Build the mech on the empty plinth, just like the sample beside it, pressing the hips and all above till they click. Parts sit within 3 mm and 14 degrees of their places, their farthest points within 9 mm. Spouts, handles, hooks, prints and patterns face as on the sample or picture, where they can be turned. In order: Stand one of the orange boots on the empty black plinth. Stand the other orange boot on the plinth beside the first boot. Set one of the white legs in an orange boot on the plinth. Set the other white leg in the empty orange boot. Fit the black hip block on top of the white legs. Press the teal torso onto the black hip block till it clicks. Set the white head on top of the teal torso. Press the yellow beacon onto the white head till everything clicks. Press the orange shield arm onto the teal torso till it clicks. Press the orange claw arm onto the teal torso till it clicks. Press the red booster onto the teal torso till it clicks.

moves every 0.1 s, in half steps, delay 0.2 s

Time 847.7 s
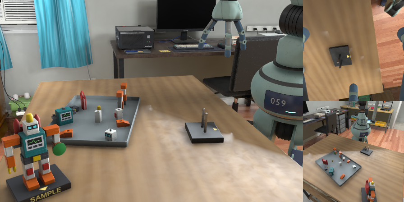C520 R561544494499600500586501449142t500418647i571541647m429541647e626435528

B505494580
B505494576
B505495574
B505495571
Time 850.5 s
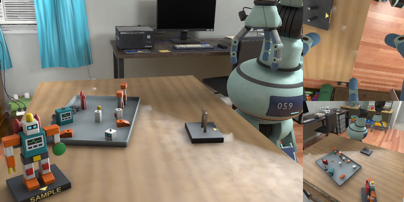C520 R571546464500600499598500478106t500436647i551530647m449530647e621436517

R409520541502552501500t500508500i490494500m510494500
R410518539501554503500t500508500i496498500m504498500
R413518539501554503500t500508500i496497500m504498500
R414518540501554503500t500509500m503498500
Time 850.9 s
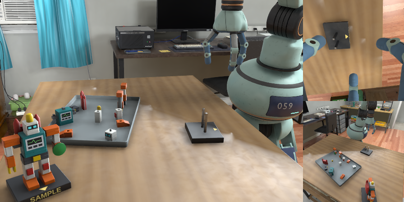C520 R552550473500600500582500443083t500445647i540523647m460523647e611438513

R414518540502554501500t500509500
R413518539500556500500t500504499i491495498m509494498
R414518537499556502500t500503500i499500500m501500500
R413518539501556503500m499501500
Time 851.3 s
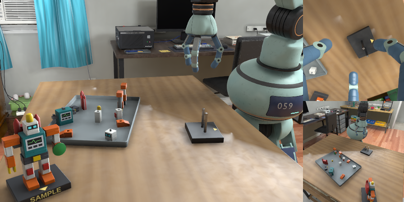C520 R533554482501600500552500415071t500455647i538521647m463521647e598442511

R415518538502554501500
R415518538502552501500
R413518539501552503500
R413520539501552503500
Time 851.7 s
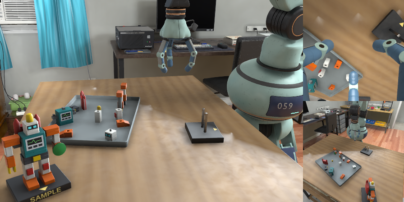C520 R514558491500600500513500401071t500456647i538522647m463522647e584449511

R412524540500550500500
R412532540500546500500
R414540540501544503500
R421552536501542503500
